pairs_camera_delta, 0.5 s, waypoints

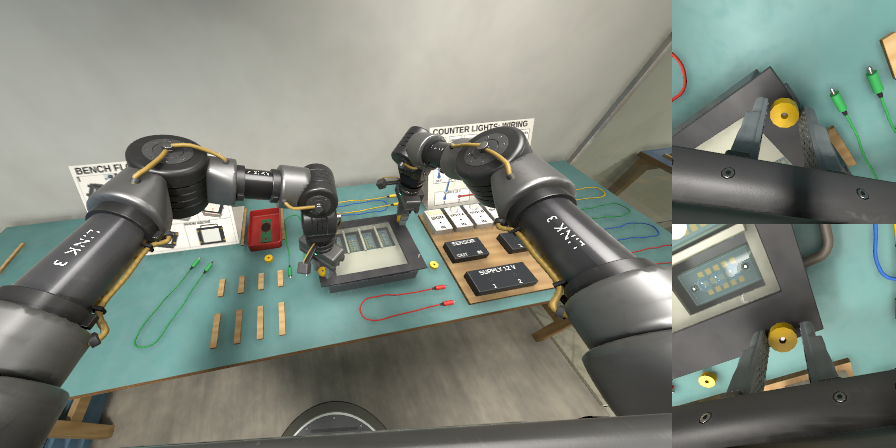R 219 -22 819, 0 67 74, -6 -74 67, 31. L -36 128 681, 0 67 74, -80 -44 40, 31. Base. Camera 1533, 0 -67 -74

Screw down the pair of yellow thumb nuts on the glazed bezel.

R: position x=+0 y=+0 z=-1 rotation rx=+0.0 ry=-15.3 rz=-16.9 grip=-14 | L: position x=-1 y=+1 z=+0 rotation rx=-0.1 ry=-15.5 rz=-17.0 grip=-11 | base forward=+0 left=+0 turn_left=+0.0
